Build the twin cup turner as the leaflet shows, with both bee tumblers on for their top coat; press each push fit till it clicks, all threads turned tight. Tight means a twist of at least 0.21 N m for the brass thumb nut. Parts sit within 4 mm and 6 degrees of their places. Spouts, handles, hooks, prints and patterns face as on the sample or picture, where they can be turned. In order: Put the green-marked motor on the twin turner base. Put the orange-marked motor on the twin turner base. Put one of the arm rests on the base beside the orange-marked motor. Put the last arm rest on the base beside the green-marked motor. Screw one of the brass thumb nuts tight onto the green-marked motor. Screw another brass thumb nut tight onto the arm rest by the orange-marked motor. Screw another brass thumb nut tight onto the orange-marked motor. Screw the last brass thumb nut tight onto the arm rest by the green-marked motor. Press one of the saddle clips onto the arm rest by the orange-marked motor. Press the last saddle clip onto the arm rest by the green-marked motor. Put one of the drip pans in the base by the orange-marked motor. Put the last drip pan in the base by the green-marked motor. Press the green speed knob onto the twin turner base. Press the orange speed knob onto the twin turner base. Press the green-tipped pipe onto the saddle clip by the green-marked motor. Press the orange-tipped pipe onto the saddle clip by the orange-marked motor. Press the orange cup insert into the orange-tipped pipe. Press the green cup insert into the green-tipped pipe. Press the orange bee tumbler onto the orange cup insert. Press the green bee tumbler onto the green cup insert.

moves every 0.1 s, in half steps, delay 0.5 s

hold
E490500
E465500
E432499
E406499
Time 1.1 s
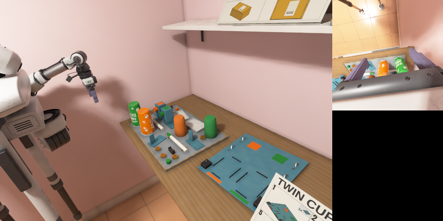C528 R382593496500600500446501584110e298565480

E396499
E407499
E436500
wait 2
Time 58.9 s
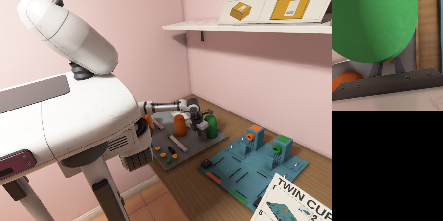C528 R529667473517598511555500416027e428605464

R500478497
R501452493
R504436477
R511434461e511454502
R528438442499494501500
R547444424499486501500
R562452416497476503500
R569460417496466502500e603464514
R576466421496460502500e618460506
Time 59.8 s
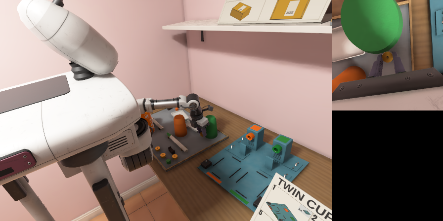C528 R529658470517598511555500416027e428601465

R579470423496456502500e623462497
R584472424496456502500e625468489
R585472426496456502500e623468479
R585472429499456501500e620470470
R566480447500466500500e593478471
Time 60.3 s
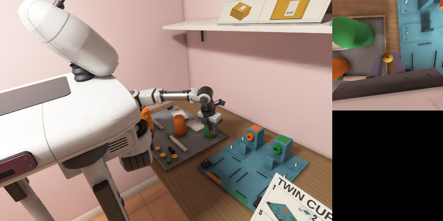C528 R542644451514598512568499427027e446590468

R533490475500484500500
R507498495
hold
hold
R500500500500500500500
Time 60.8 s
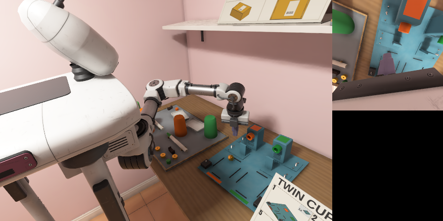C528 R564636430506599513592500460000e479581464

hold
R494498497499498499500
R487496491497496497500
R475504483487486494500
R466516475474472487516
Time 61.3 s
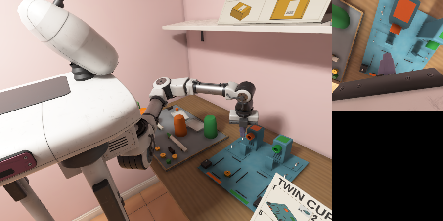C528 R568635427505599514594500466000e485579462

R460528470464462486500e429550528
R460530464458458487535e424560526
R461532463454456488500e420568520
R461532463453456490534
R460530464452456494500
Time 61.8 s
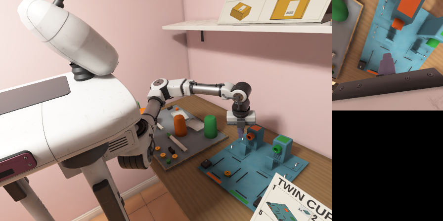C528 R565635424508599507596494474000e482581463

R458528466450458499500
R460526467451462501500
R460524470452464503500e417578482
R465524474462472504500e429564480
R473526479476484503500e451546483
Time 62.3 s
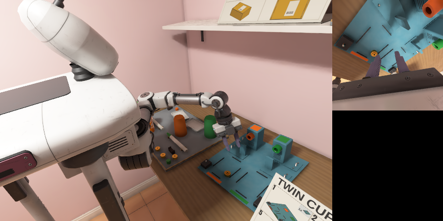C528 R554644415523594474596482519043e461597469

R484520485487494502500
R494510495
hold
R500500500500500500500
hold
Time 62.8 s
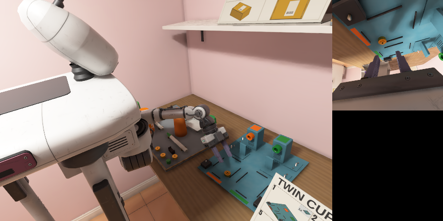C528 R544651407534578448585498553043e440618466

R503514497
R507534493
R509548487
R509552487e508520497
R509546487
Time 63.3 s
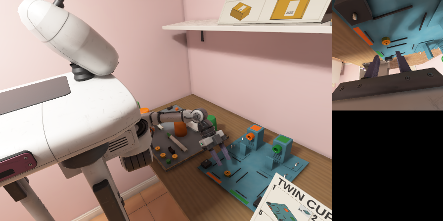C528 R542653406534577446584501554043e436622465

R506534490
R503520494
R501508499
hold
R500500500500500500460
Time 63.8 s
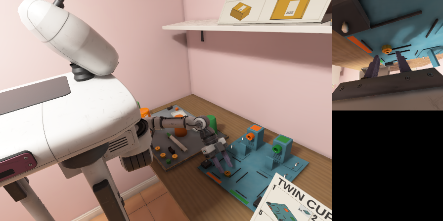C528 R544663403534577445584501554043e438627464

R500500500500500500460
R500500500500500500460
R500500500500500500464
hold
hold
hold
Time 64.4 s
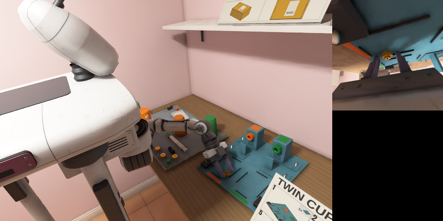C528 R545667402534577446584501554043e439629463

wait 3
R500476500
R500454500503500500500
R500448500516500509500
R499456501529500518500e563402529
R500476503540500527500e588384528
R500496503546500530500e607386515
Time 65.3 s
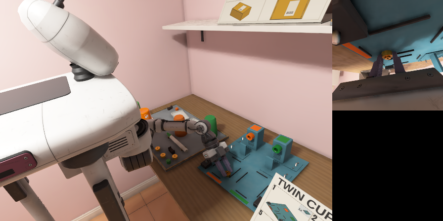C528 R545666402534577446584501554026e439629463

R501510501551500532500
R499516501556500536500
R499516501557500538500e652406462
R499514504559500536500e647418446
R497514506559500536500e643440432
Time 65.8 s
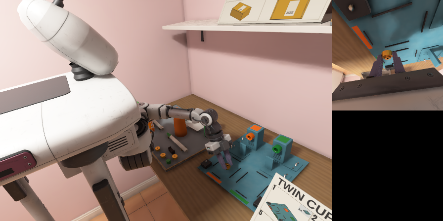C528 R545656402522591466584501554026e451610469

R496512507556500536500e634464421
R495510509556500536500e624478415
R493510507556502536500e614494411
R493514507551502532500e601490405
R495516506543500527500e578498419
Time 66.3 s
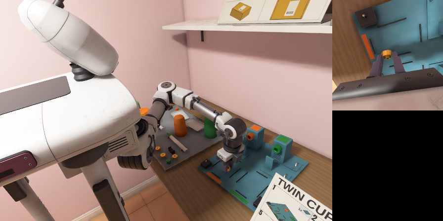C528 R544660403489598517584500554026e488585462

R499508504525500514500e543502452
hold
hold
hold
hold
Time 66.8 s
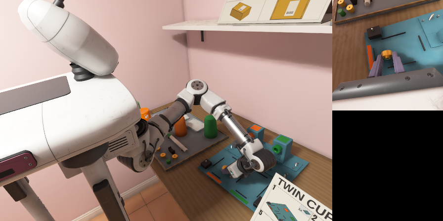C528 R543663405462570560584499554026e520579439

R499504499499500501500
R499508499
R500510500
R500508500
R500506500
R500506500
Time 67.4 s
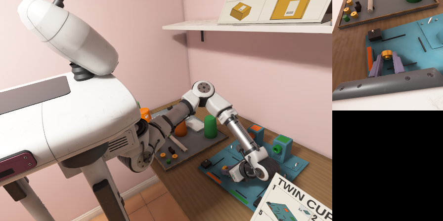C528 R543664405459564565584499554026e526579433

hold
R500500500
hold
hold
hold
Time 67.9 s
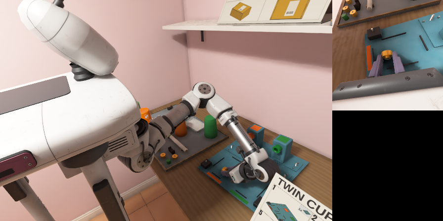C528 R543666405459564565584500554026e526581433

hold
hold
R500500500500500500517
hold
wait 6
R505478491
